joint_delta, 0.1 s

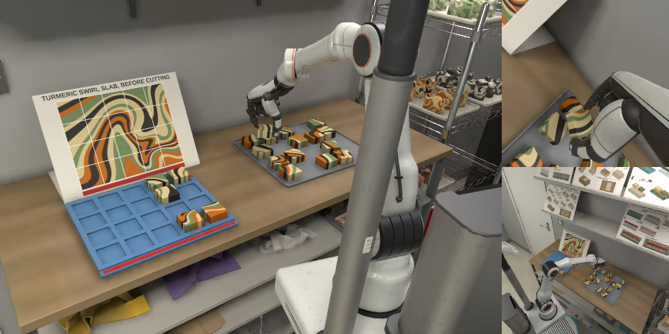R joints 0 14 103 8 30 -49, 702 27 93, 8 -18 -98, 91 42 0, 43, tips 21 22 176, 21 110 178, 9 62 94, -14 59 84, -31 58 76. Torso joints 461. Base. Camera -507 507 724, 80 -29 -52, -32 -95 4

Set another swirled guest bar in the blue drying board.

R486490512632567255485t501505500i500495500m500500501r499500500l501500501 B500500500
